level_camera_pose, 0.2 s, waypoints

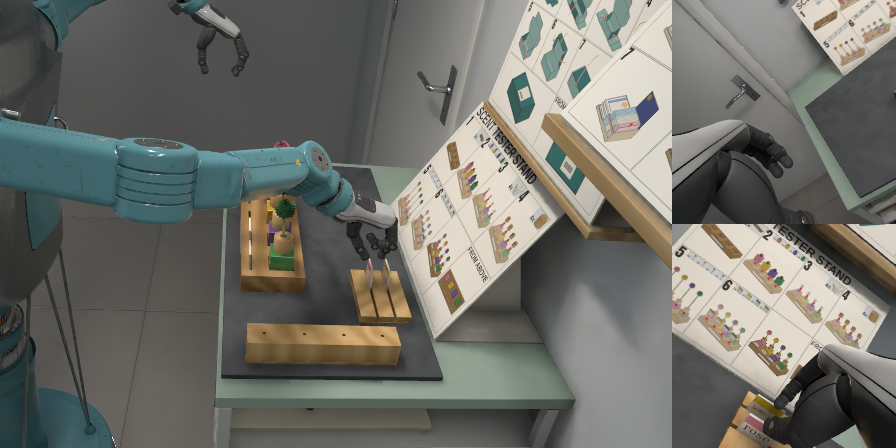R 149 630 959, 18 97 14, 98 -19 3, 4, tips 15 33 124, 15 61 125, 7 43 74. L -185 502 1422, -1 100 0, -96 -1 -29, 50, tips 15 -14 124, 24 -79 125, 6 -79 125. Base. Camera 715, 7 52 85, 99 -13 0
R537658490518597514598481503004t500500500i500500500m500500500 L454626605499600500404499471050t500500500i500500500m500500500 B500500500

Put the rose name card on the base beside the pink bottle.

Rt500499500 L454626606499600500404499471050m500501500
